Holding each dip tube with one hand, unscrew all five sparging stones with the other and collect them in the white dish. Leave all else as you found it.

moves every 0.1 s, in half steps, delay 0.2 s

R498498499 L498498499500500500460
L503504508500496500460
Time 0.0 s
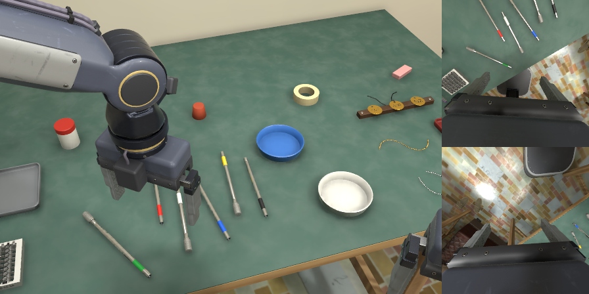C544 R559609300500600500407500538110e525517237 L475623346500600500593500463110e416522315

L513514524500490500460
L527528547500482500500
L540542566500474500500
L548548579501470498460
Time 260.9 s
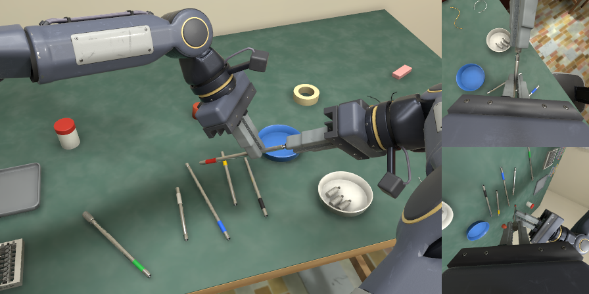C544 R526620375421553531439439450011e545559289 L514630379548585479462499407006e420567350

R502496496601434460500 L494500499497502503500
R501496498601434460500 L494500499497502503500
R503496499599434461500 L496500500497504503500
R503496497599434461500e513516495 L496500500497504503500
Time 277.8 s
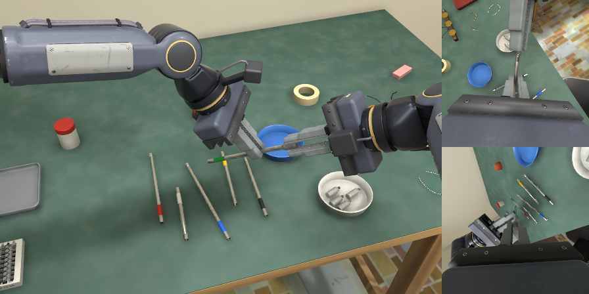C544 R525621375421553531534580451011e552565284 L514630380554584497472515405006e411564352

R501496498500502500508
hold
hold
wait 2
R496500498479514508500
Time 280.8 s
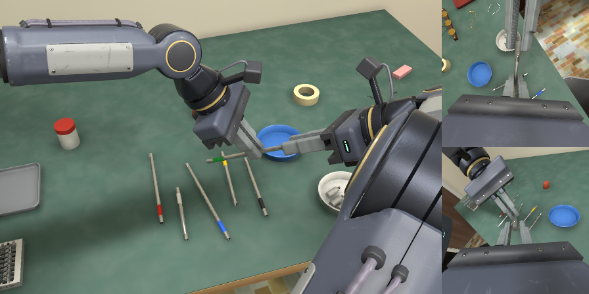C544 R525621375421553532558546567019e534555296 L514630380554584497472515405006e411564351

R496498498401568539500
R496498498400568541500
R498500499403566540500
R499500497422552531481
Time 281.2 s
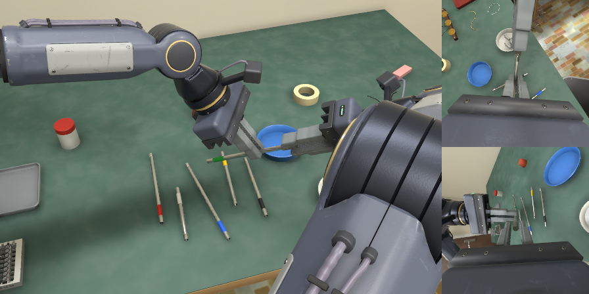C544 R525621375421553532552585488019e531555299 L514630380554584497472515405006e411564352

R499498497458528516500
hold
hold
hold
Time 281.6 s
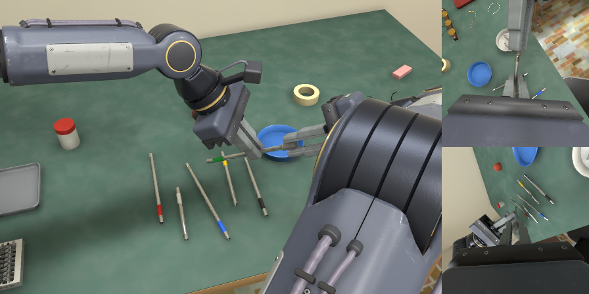C544 R525621375421553532533579449011e530555299 L514630380554584497472515405006e411564352

hold
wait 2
R498498499540474485500
R498498499579448470500
R499498497597436460500
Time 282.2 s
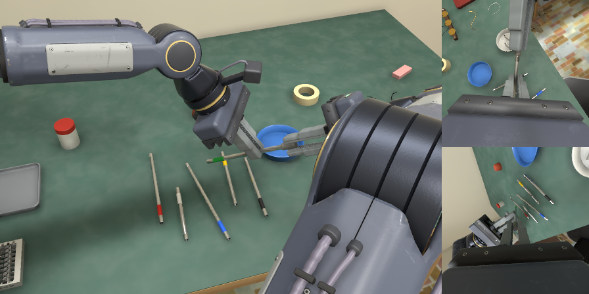C544 R525621375421553532539582459011e530555299 L514630380554584497472515405006e411564352

R499498497601432460500e509504495
R499498497601432460500
R498498499601432460500
R498496499600434459500
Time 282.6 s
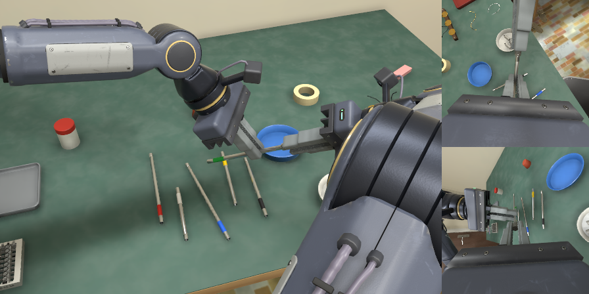C544 R525621375421553531562567541011e532555298 L514630380554584497472515405006e411564351

R499496497600434459500
R499498497601432460500
R501498498599434461500
R500498500599432461500
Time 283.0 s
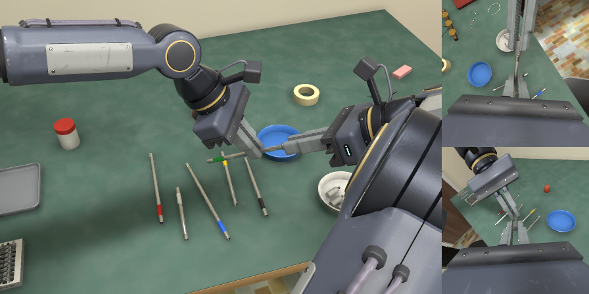C544 R525621375422553532538501592011e535555295 L514630380554584497472515405006e411564352

R501498498599434461500
R498498499601434462500
R499496497599434461500e511508494
R501496498600434459500
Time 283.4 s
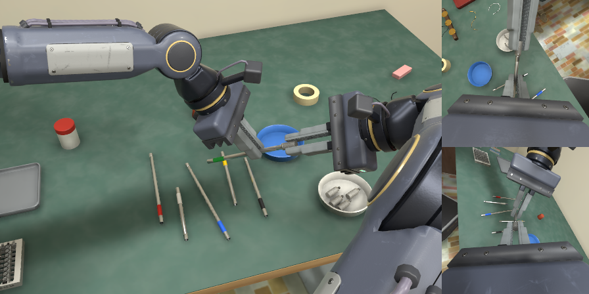C544 R525621375421553532486434574011e539556293 L514630380554584497472515405006e411564351

R500496500601434460500
R500498500599434461500
R501498498599434461500
R501496498601434460500
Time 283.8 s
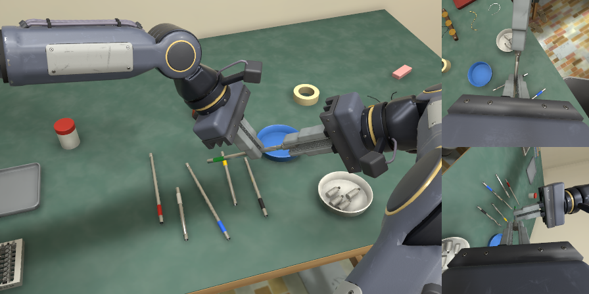C544 R525621375421553531444417500011e542558291 L514630380554584497472515405006e411564351

R501496498601432460500
R501496498601432460500
R501498498601434462500
R499498497601434462500e515512491
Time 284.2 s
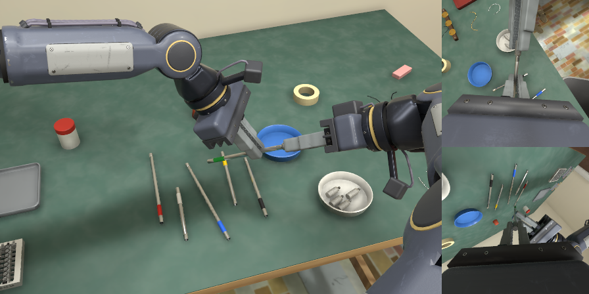C544 R525621375421553531445462425011e546560288 L514630380554584497472515405006e411564351

R501496498601434460500
R501496498601434460500
R501496498599434461500
R501496498599434461500
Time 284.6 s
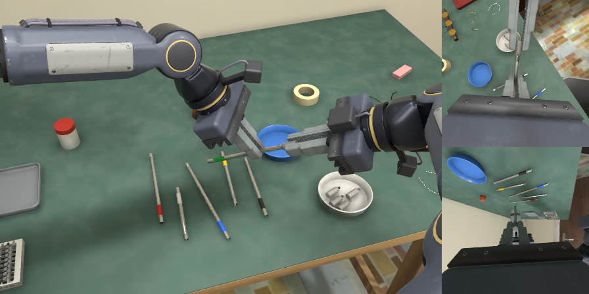C544 R525621375421553531488536408011e549562286 L514630380554584497472515405006e411564352

R501496498596438462500
R501498498561462477500
R501496498524484491500
R501496498505498498500
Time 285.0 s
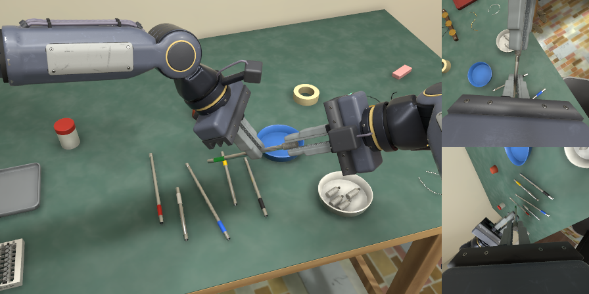C544 R525621375421553532533579448011e552565284 L514630380554584497472515405006e411564352

hold
hold
R500496500500502500510
R500496500500502500508
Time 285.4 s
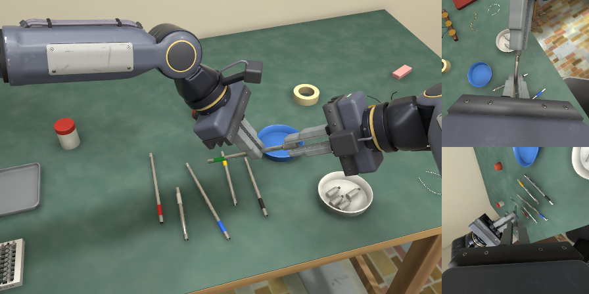C544 R525621375421553532534580451011e552565284 L514630380554584497472515405006e411564352

hold
hold
R496500498492504503500
R496500498459526517500
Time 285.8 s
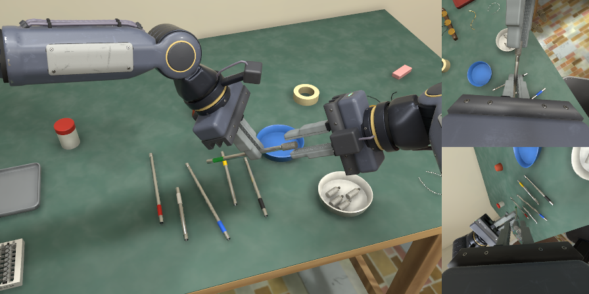C544 R526621375422553532534580451019e552565284 L514630380554584497472515405006e411564352

R496498498424550532500
R497498497407564537500
R497498497401568539500
R496498498399568540500
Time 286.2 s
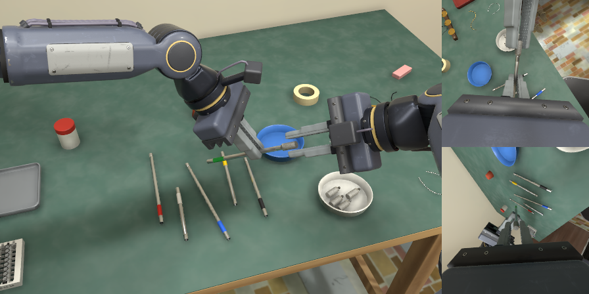C544 R526621375421553532502553416019e550563285 L514630380554584497472515405006e411564352

R498498499400566541500
R496498498400566541500
R498498499399568540500
R496498498401566539500e477490518
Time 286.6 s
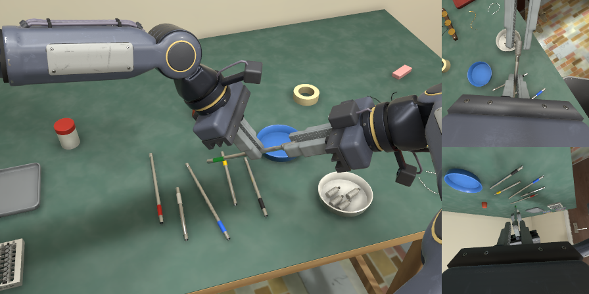C544 R526621375421553532452481414019e547560287 L514630380554584497472515405006e411564352

R498500499400568541500
R496500498401566539500
R496498498401566539500
R496498498401566539500
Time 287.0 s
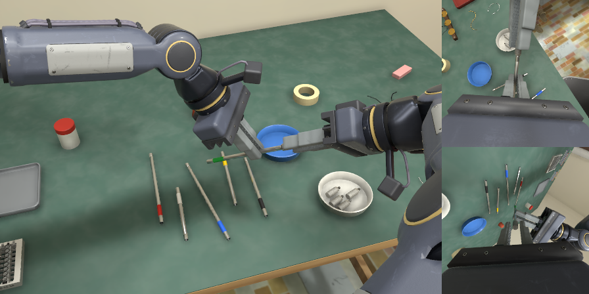C544 R525621375421553532439423478019e543558290 L514630380554584497472515405006e411564352

R496498498400568541500
R498500499401566539500
R498498499403566540500
R499500497401566539500
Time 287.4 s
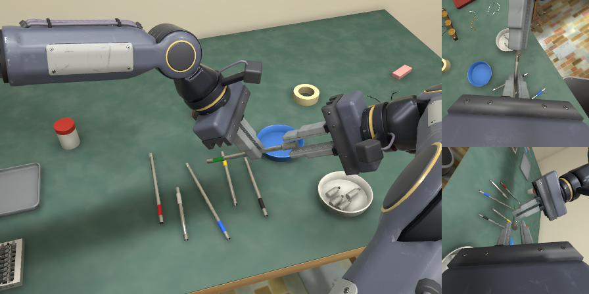C544 R525621375421553532472424559019e540556292 L514630380554584497472515405006e411564352

R497498497401566539500
R496498498401568539500
R496498498401568539500
R498498499400568541500e481502518
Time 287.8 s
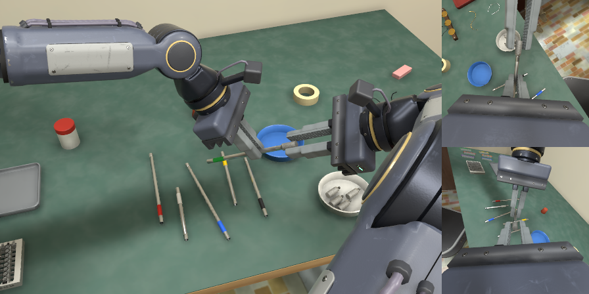C544 R525621375422553532525481595019e537555294 L514630380554584497472515405006e411564351

R498500499400568541500
R498500499400568541500
R497498497401568539500
R496498498401566539500
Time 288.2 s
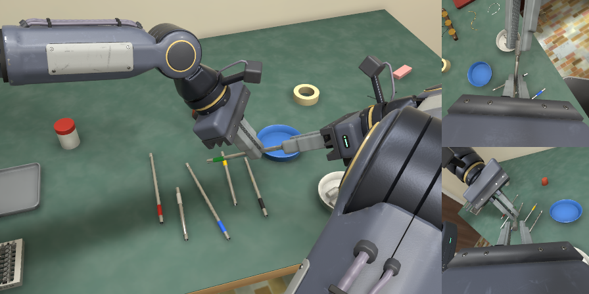C544 R525621375421553532560554559019e533555297 L514630380554584497472515405006e411564352

R498498499401566539500
R498500499401568539500
R498498499407564537481
R497498497438542525500
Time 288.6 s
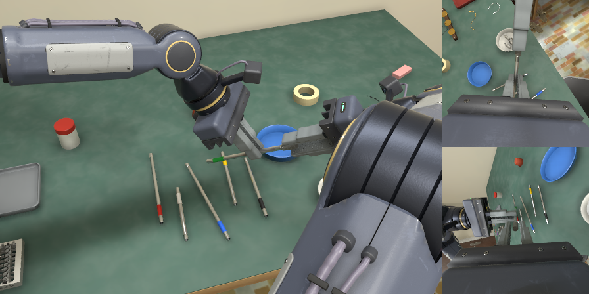C544 R525621375422553532549585479019e531555299 L514630380554584497472515405006e411564352

hold
hold
R498498499
R498498499500500500500
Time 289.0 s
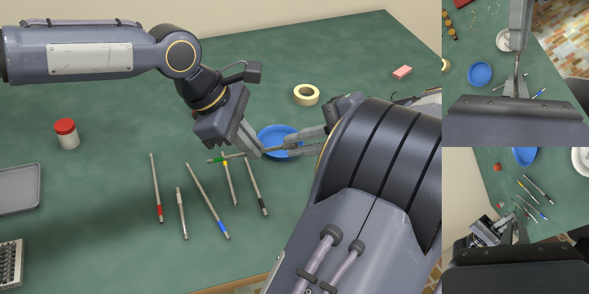C544 R525621375422553532533579449011e530555299 L514630380554584497472515405006e411564352

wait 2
R499498497540474485500
R499498497580446468500e507506499
R499498497600432459500
R498498499600434459500
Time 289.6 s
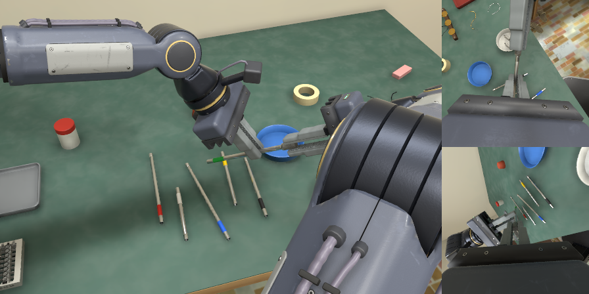C544 R525621375421553531553584489011e530555299 L514630380554584497472515405006e411564352

R498496499601434462500
R501498498601432462500
R501498498601432460500
R501498498599434461500
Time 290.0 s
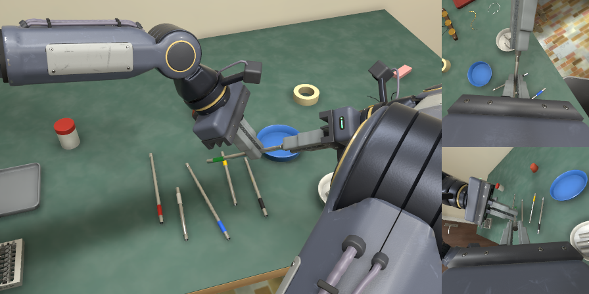C544 R525621375421553531560554559011e533555297 L514630380554584497472515405006e411564351

R499496497601434460500
R499496497601432460500e511506494
R499496497601432460500
R500498500599434461500
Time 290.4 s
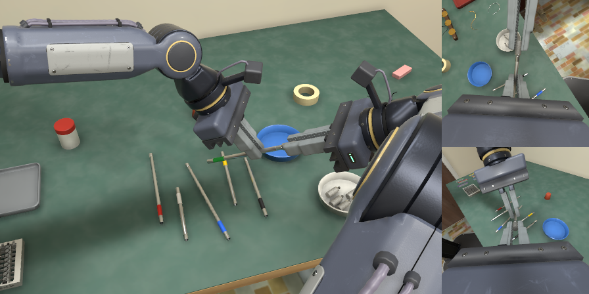C544 R525621375421553532526482595011e536555294 L514630380554584497472515405006e411564352

R501498498601432460500
R501498498601434460500
R501496498601434460500
R501496498601432460500
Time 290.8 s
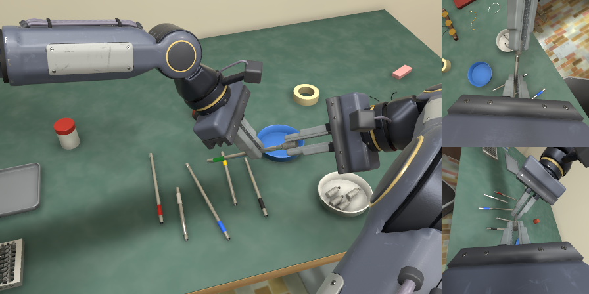C544 R525621375421553532473424560011e540556292 L514630380554584497472515405006e411564351

R500496500599434461500
R500498500599434461500
R501496498599436461500e514510493
R501496498601434460500
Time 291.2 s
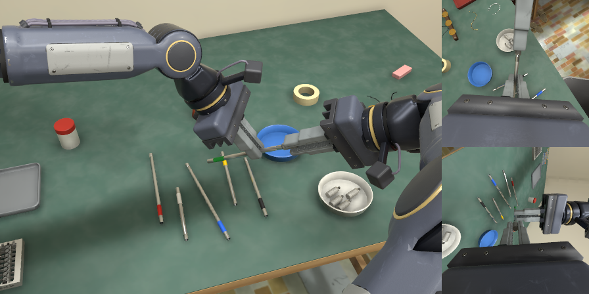C544 R525621375421553531440423480011e543558290 L514630380554584497472515405006e411564351

R501496498601434462500
R501496498601432460500
R501496498601432460500
R501496498599434461500
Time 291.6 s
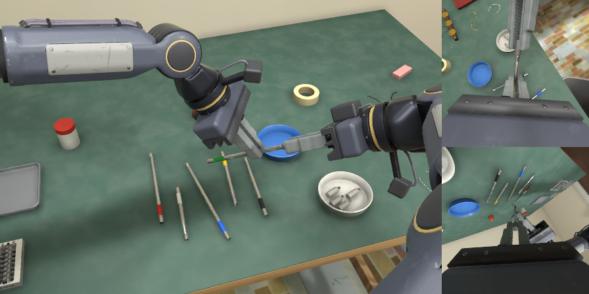C544 R525621375421553531453481414011e546560288 L514630380554584497472515405006e411564351

R501496498601434460500
R501496498603432461500
R501496498601432460500
R501496498593438463500
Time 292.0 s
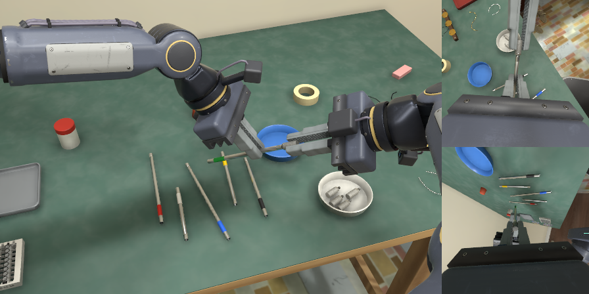C544 R525621375421553531502552415011e550563285 L514630380554584497472515405006e411564352

R501496498561462477500
R501496498526486492500
hold
hold
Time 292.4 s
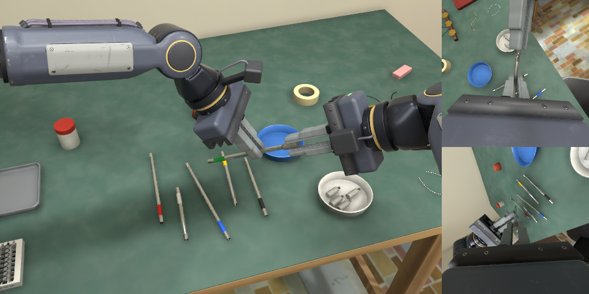C544 R526621375421553532534580451011e553566284 L514630380554584497472515405006e411564351

R501496498500500500510
R501496498500500500508
R501496498500502500500
hold
hold
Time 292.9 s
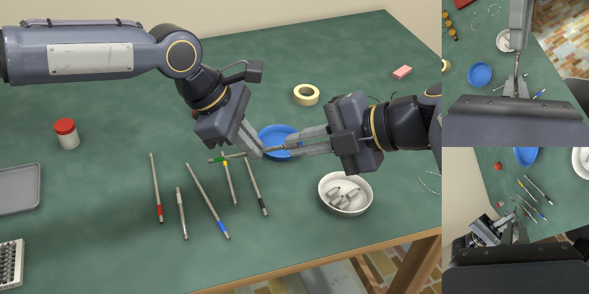C544 R526621375421553531535580451011e553566284 L514630380554584497472515405006e411564351

R496498498
R496498498492504503500
R496498498459526517500
R496498498425550530500
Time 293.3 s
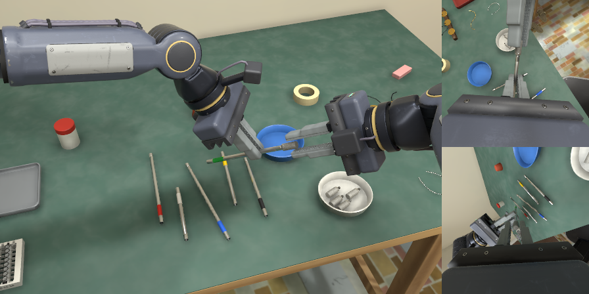C544 R526621375422553532534580450019e553566284 L514630380554584497472515405006e411564352

R496500498407564537500
R496500498401568539500e479482517
R496500498400568541500
R496498498399568540500
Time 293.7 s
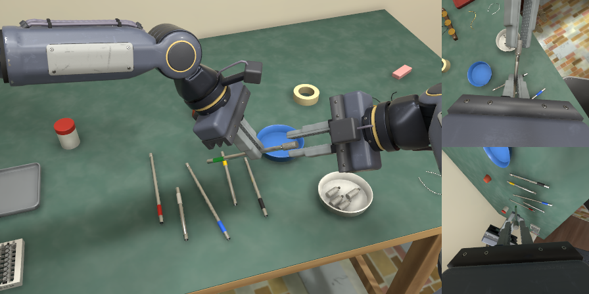C544 R526621375421553532488538408019e550562285 L514630380554584497472515405006e411564351

R498498499401566539500
R498498499401566539500
R499498497400568541500
R496498498400566541500
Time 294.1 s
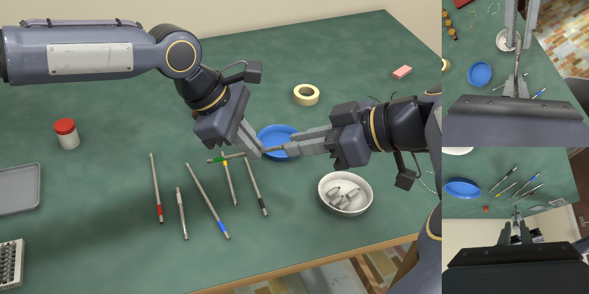C544 R526621375422553532448472419019e546559288 L514630380554584497472515405006e411564352

R496498498400566541500
R496500498399568540500
R497500497399568540500
R496498498400568541500
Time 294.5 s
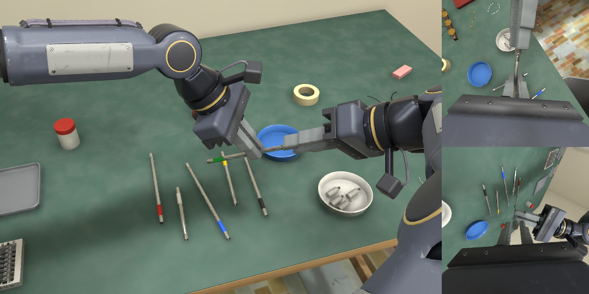C544 R525621375421553532441420488019e543558290 L514630380554584497472515405006e411564352

R498498499403566540500
R498498499401566539500
R498500499401566539500e478500519
R496500498400568541500
